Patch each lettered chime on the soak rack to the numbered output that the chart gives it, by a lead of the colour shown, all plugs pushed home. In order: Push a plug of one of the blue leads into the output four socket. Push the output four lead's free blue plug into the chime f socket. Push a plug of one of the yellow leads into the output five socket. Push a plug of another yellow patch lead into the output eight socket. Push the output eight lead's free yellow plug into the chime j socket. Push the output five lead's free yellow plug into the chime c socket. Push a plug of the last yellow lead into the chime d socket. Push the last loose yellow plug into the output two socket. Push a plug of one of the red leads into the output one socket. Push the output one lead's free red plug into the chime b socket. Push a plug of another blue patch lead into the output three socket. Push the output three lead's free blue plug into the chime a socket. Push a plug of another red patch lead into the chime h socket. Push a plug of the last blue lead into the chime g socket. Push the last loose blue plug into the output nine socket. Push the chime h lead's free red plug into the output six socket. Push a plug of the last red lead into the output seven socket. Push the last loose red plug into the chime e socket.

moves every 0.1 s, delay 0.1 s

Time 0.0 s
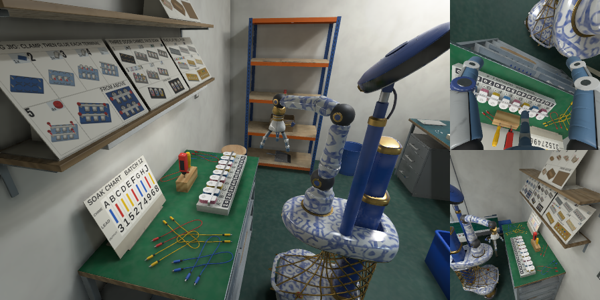C526 R571640554500600500469500405142t500418647i571541647m429541647e625578493

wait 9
R499500499
R494503491t500506500i495497500m505497500
R488506481500501500500t500512500i490494500m510494500
R480509469499503500500t500511500i490494500m510494500
R475512461498505501500t500509499i491495499m509495499
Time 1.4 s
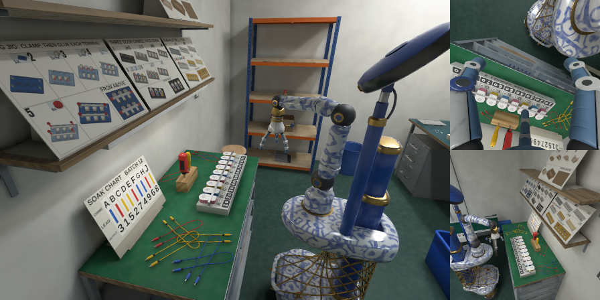C526 R567641549500600500467500405130t500427647i563536647m437537647e626578492

R471514456496507502500t500506500i491495500m509495500
R471514455495509502500t500505500i490495500m510495500
R471514455494511502500t500506500i490494500m510494500
R471514455494512502500t500507500i490494500m510494500
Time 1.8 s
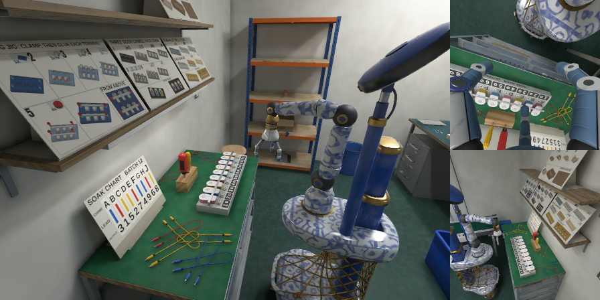C526 R555647531498600496457495410108t500435647i552530647m448530647e625578491

R471515455494513502500t500508500i490494500m510494500
R470515455494513502500t500508500i490494499m510494499
R470514455493512502500t500508500i490494496m510494496
R470514455493512502500t500508500i490494491m510494491
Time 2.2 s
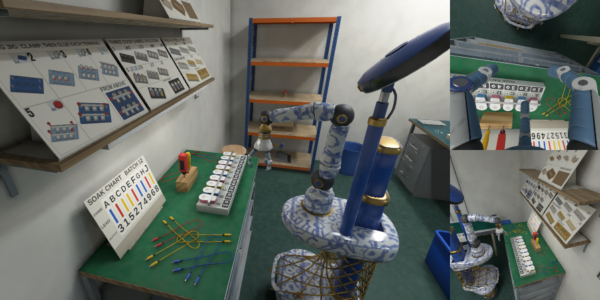C526 R543653512495599489442488419083t500445647i541523646m460523646e621577493

R470514455493512502500t500509500i489494487m511494487
R470514455493512501500t500510498i490494490m510494490
R470514455493512501500t500512492i490494494m510494494
R470514455493512501500t500512489i490495498m510495498
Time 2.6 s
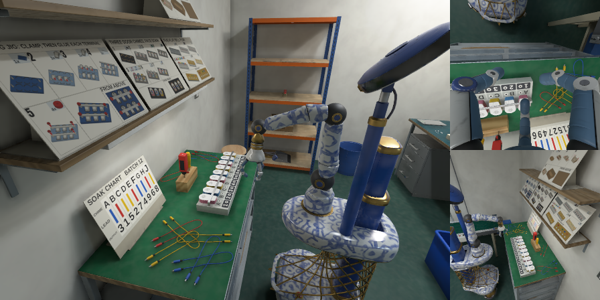C526 R531659493492598481429481432055t500456646i527516634m473516634e613578498

R471514455493512501500t500512488i490495499m510495499
R471514456492512500500t500510493i495497500m505497500
R470515455492513500500t500508497i496497500m504497500
R469514455492512500500t500506499
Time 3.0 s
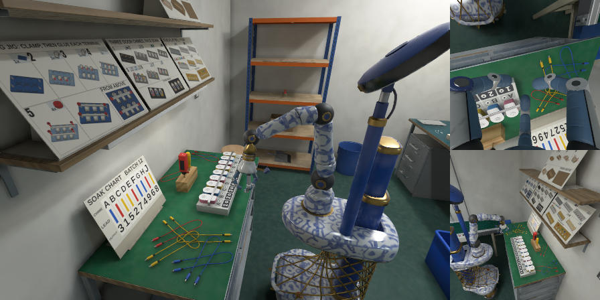C526 R519665475488596474419476447031t500471633i518510633m482511633e600580502

R470514455492512500500t500505500i498499500
R470514455492512500500t500505500e464513504
R470514455492512500500t500507500
R470514455492511500500t500501499i499499499m501499499
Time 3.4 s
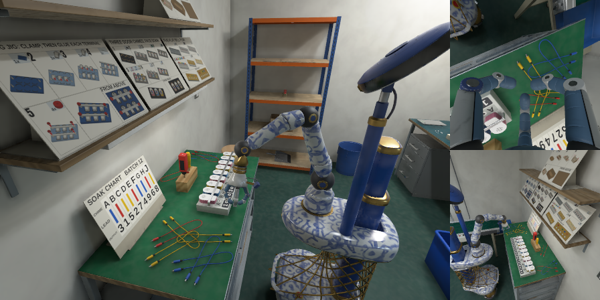C526 R506671456485593467411473464023t500477633i516509633m484509633e585585503

R470515455492511499500t500502498i496497497m505498497
R469515455492512499500t500500499i499499499m501500499
R469515455492512498500t500504499i497498499m503499499
R469515455492511499500t500505499i495498498m504497498
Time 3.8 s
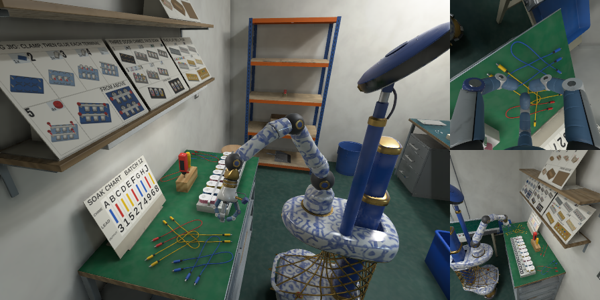C526 R494677437481590460406473482018t500480632i514507631m486508631e570594497

R469515455493510499500t500505498i495497497m505497497
R470515455494508499500t500499502i503502502m497502502
R472517458496506500500t500498502m495503503
R474518464497504501500
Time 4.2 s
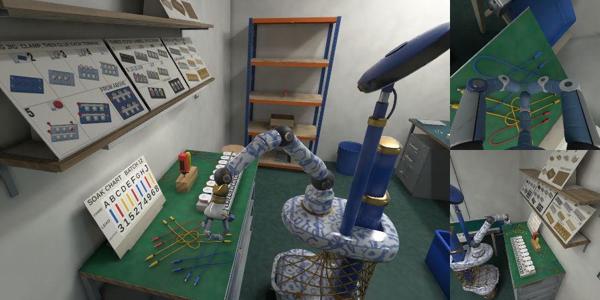C526 R481684418479587455403475496013t500484631i512506630m488507630e558605487

R482517475498502501500
R489517485
R495511494
R498506498
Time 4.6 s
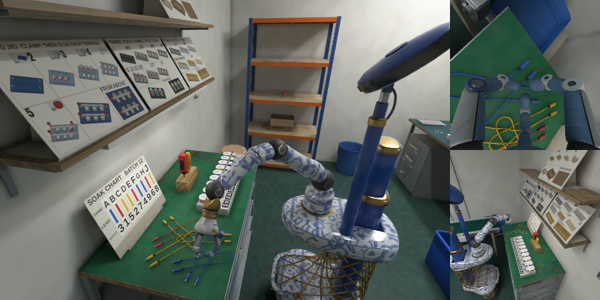C526 R475691408478586454403475499019t500482633i515509633m485509632e553613481

R499502500
hold
hold
hold
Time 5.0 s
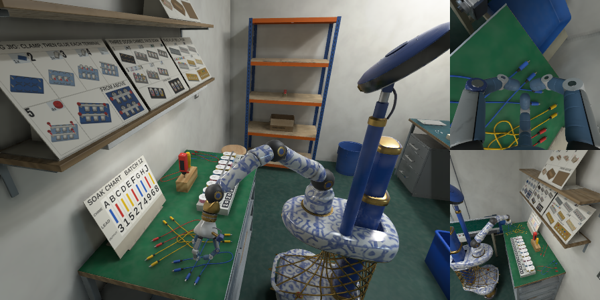C526 R475691408478586453403474499019t500482633i515509633m485509632e553614481

R498510494500499500500
R497520486500497500500
R496527482500496500500
R496526483500496500500
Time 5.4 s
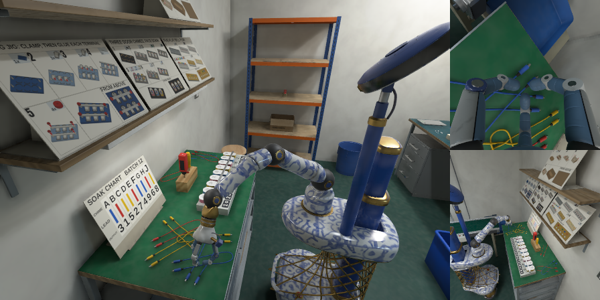C526 R474698403480586453403475496019t500482633i515509633m485509632e550620477

R497523489
R499520494500499501500
R499514499
R500511500
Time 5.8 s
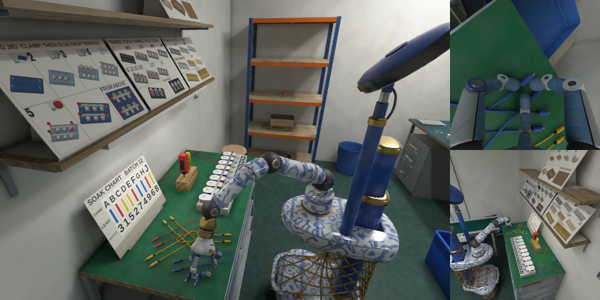C526 R473707400480586453404474493019t500482633i515509633m485509632e547626475

R500509500
R500508500
hold
Rt500499501
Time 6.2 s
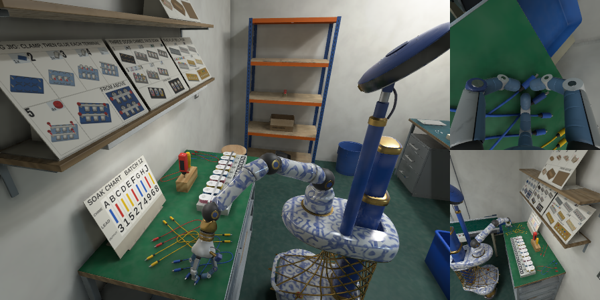C526 R473708400480586453404474494019t500483632i515509633m485510632e547626475

R500507499
Rm499498501
Rt500498502
hold
Rt500502501i498499500m501497500
R500505499t500504501i496498500m503496500
R500504499499499500500
R499504499t500504500i496498500m503496500
Rt500504500i499500500m504497500
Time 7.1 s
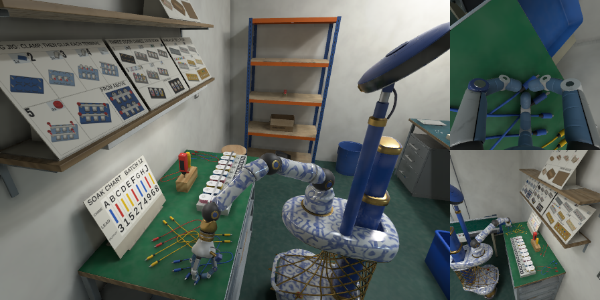C526 R473708400480586453404474493012t500486633i512507633m488508632e547627475

R499501500t500504500
R500497500t500504500m504497500
R500492500t500499500m504497500
R500486500t500501499i499499499m501499499
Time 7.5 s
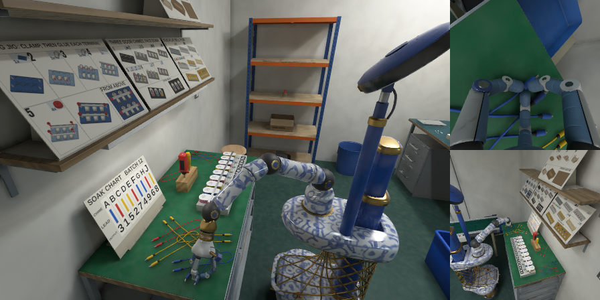C526 R473708400480586452404474493007t500490633i512507633m491506633e547626475

R500481500t500503497i496497497m504497496
R500478500t500507495i492495494m507496493
R500476500t500507495m508495492
R500477500t500507496m509494493
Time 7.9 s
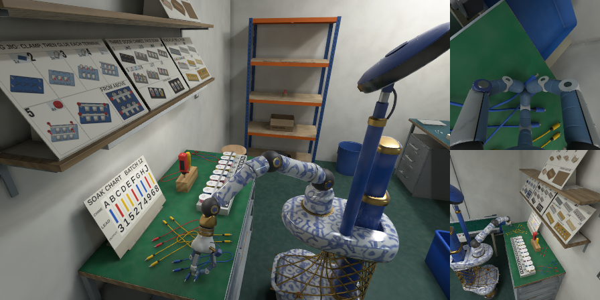C526 R473700400480586452404474493003t500490632i508505629m492506633e549622475

R500485500
hold
Rt500507496i496498499
hold
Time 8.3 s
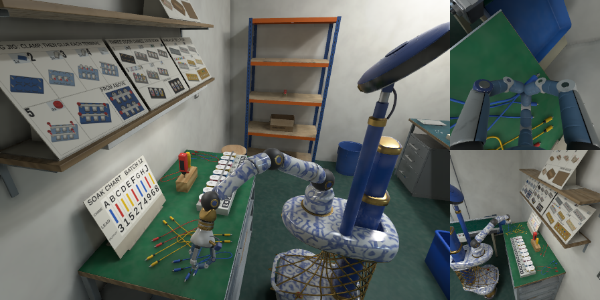C526 R473695400480586452404474493001t500491632i506504628m493507633e550621475

hold
hold
hold
hold
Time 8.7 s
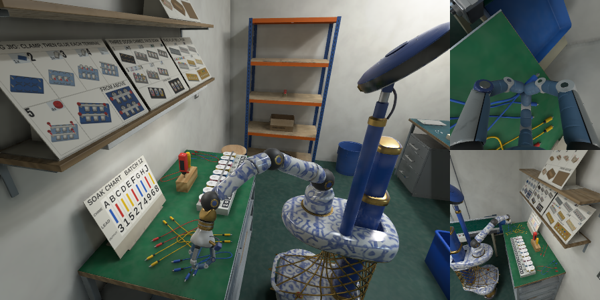C526 R473695400480586452404474493001t500491632i506504629m492507633e550621475

hold
hold
hold
hold
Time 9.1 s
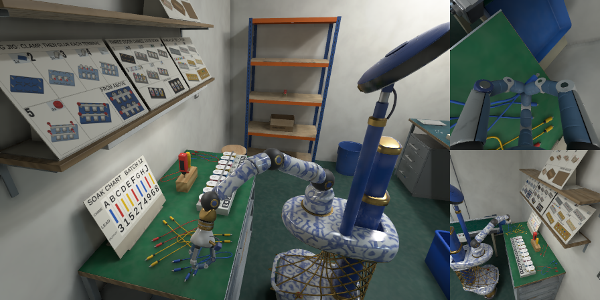C526 R473695400480586452404474493001t500491632i506504629m493507633e550621475

hold
hold
R500490501
R500480503501500500500
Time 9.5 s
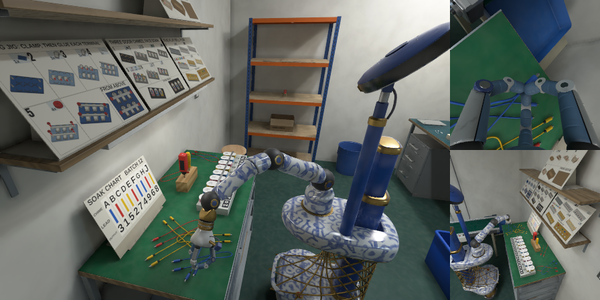C526 R473695400480586452404474493001t500491632i506504629m493507633e550621475

R503472510505500499500
R506471517511501498500
R508475525517501496500
R509483531522501496500
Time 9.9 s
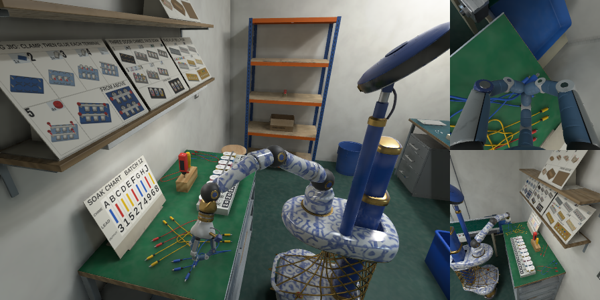C526 R474684405481590461403476492001t500491632i506504629m492507633e554616473

R510488534524501495500
R511488534524501495500
R510489533521501496500
R509491529516501497500t500507495i496497497m509492492
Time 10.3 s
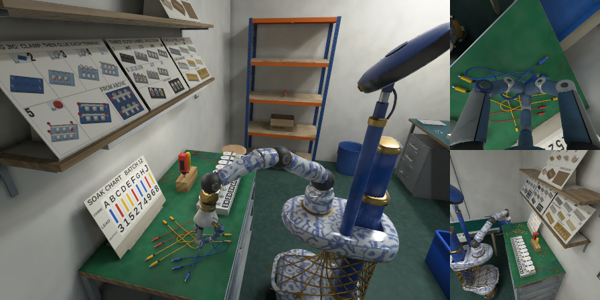C526 R478678420487599491402486487001t500491632i506504629m493507633e556616468

R506494519510501498500
hold
R501500501
hold
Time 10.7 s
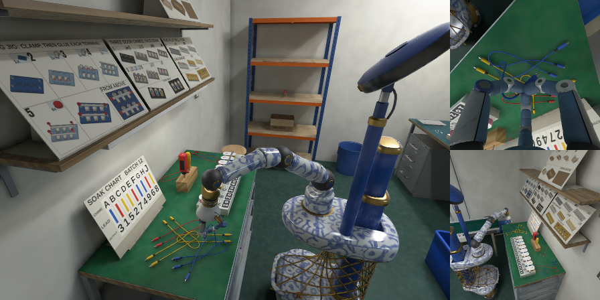C526 R480677427489599503401489487001t500491632i506504629m492507633e557615467

hold
hold
hold
R500501500
Re500495502
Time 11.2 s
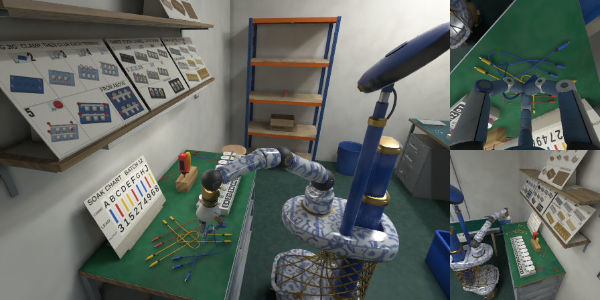C526 R480677427489599503401490487001t500491632i506504629m493507633e557615467

hold
Re500489502
Re500488502
Re499485501
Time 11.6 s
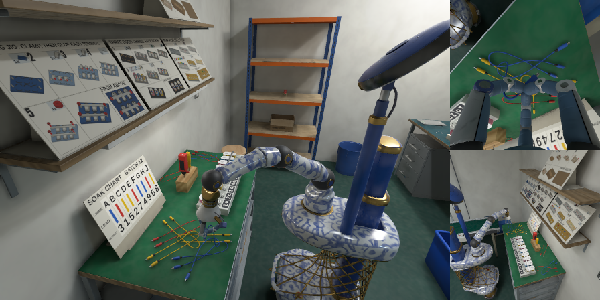C526 R480677427489599503401490487001t500491632i506504629m493507633e556611468

Re499485501
Re499483501
Re499482501
Re499482500
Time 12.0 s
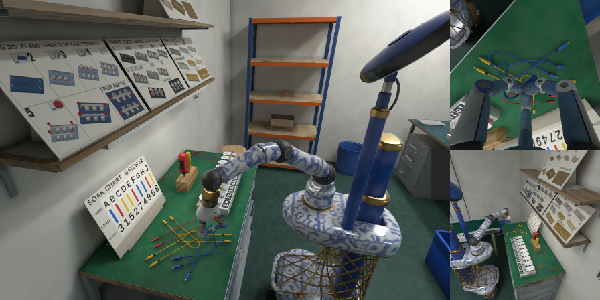C526 R480677427489599503401490487001t500491632i506504629m493507633e556605468

Re498482500
R501500500e498481500
Re498482500
Re497483499
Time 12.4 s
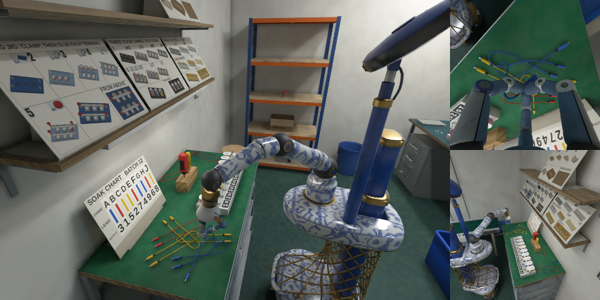C526 R481677427489599503401490487001t500491632i506504629m493507633e555598468

Re497484499
Re497484499
Re497484499
Re497486499
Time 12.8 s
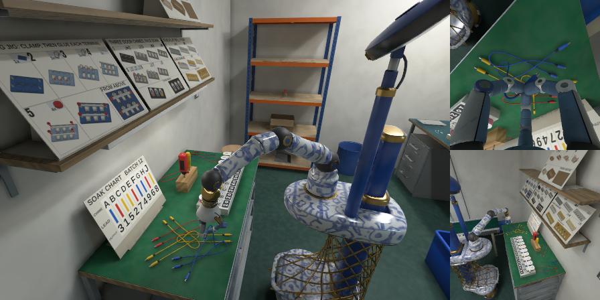C526 R481677427489599503401490487001t500491632i506504629m493507633e553591467

Re497488499
Re498490499
R500498501e498491499
Re499493500
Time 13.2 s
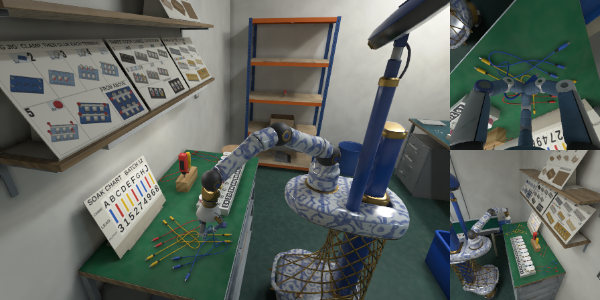C526 R481677427489599503401490487001t500491632i506504629m493507633e552587466

R500499500
Re499496500
hold
hold
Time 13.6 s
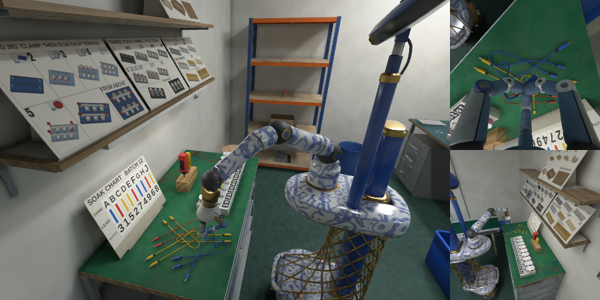C526 R480677427489599503401490487001t500491632i506504629m493507633e551585466

hold
hold
hold
R500499501
R501499502 B500502500
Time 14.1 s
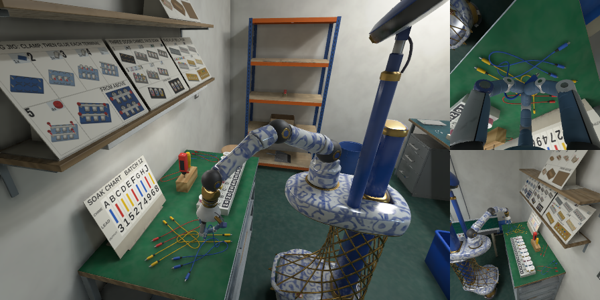C526 R480677427489599503401490487001t500491632i506504629m493507633e551586466

R501499504 B500503501
R501499506 B501505501
R502499508 B501506502
R502500510500501500500 B501508502
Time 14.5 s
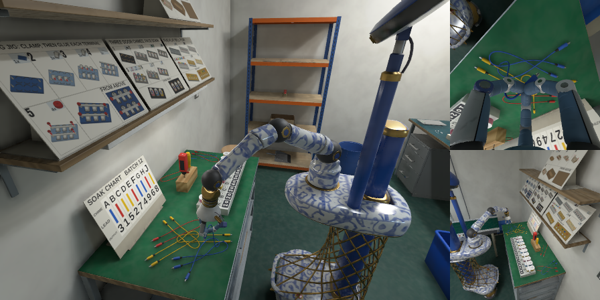C526 R480677427489599503402489486001t500491632i506504629m493507633e551584466

R503500510 B501509503
R503499512 B501510503
R504499514 B501511503
R505500516500501500500 B501513503
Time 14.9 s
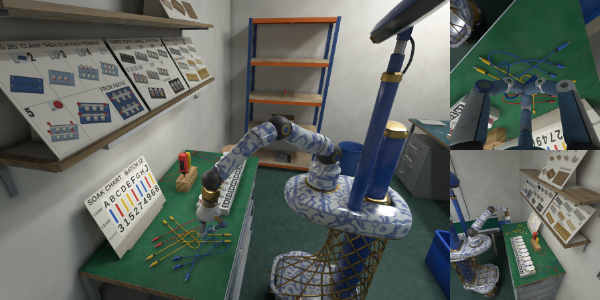C526 R481677427489599503402489486001t500491632i506504629m493507633e550580464

R504499517 B502514503
R504500518 B502515503
R504499519500501500500 B502515504
R505500519 B502516504
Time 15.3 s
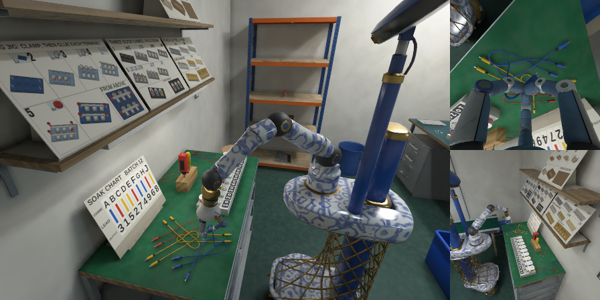C526 R480677427489599503402489487001t500491632i506504629m493507633e549576462

R505499520 B502516505
R505500521500501499500 B502517504
R506499521 B502517504
R505499521 B502518504
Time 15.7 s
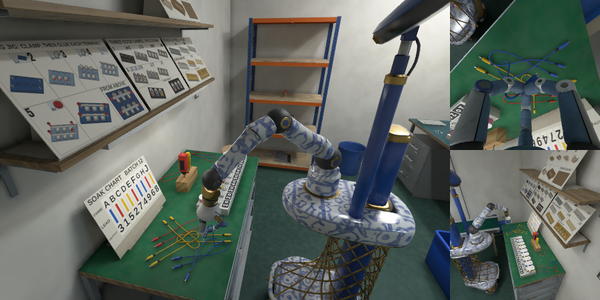C526 R481677428489599502401489487001t500491632i506504629m493507633e548572459

R505499521501501500500 B501518505
R506500522 B502518505
R506500520500501500500 B502516505
R505499521 B502516504
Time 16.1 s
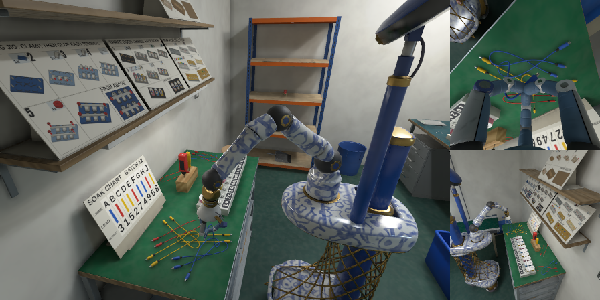C526 R481677427489599503402489486001t500491632i506504629m493507633e548568456

R505499520500501499500 B501516504
R505499518 B502516504
R504500517500501500500 B502515504
R504500517500501500500 B502514503
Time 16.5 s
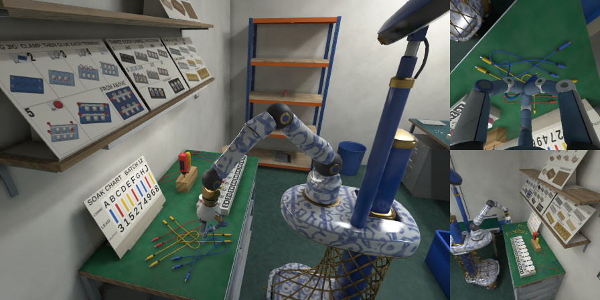C526 R481677428489599502401489486001t500491632i506504629m493507633e547565453

R504500515 B501513503
R504500514 B501512503
R503500513500501500500 B501510503
R503499511 B501509503
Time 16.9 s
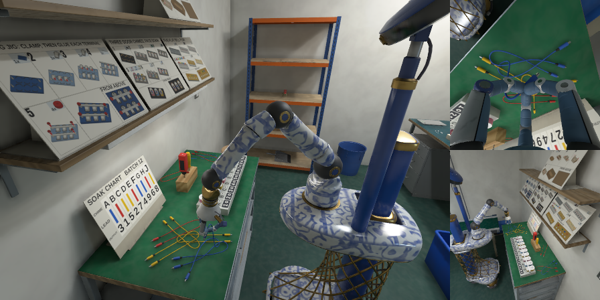C526 R481677428489599502401490486001t500491632i506504629m493507633e546563450

R502499509 B501508502
R502500507 B501507501
R501500506 B501505501
R501499505
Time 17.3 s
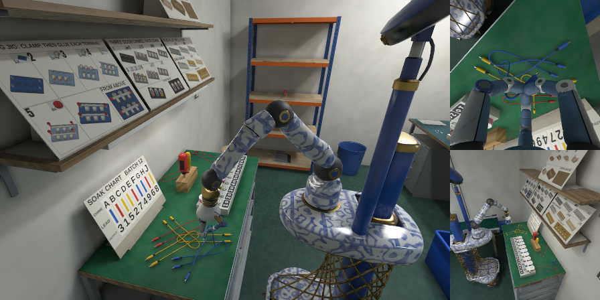C526 R480677428489599502402489486001t500491632i506504629m493507633e546562449

B500501501
hold
hold
hold
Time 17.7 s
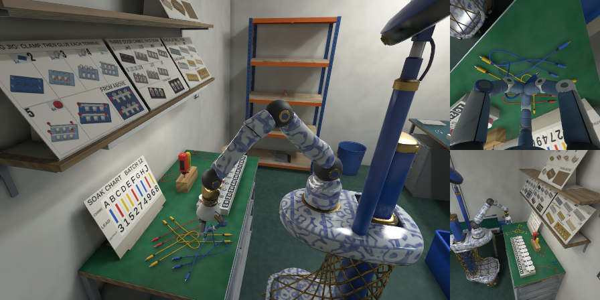C526 R480677427489599502402490486001t500491632i506504629m493507633e546562449

hold
R501482502500500501500
R501463503500500502500
R502448504501500504500
R502445505502500505500
